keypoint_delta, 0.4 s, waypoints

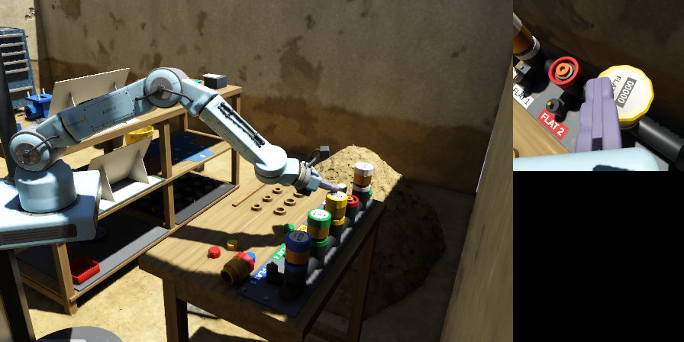R 222 505 1027, 90 40 16, 18 -1 -98, 0. Base. Camera 674, 1 41 91, 100 -3 0

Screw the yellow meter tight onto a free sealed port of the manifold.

R512496488498497525506497465 B500500500
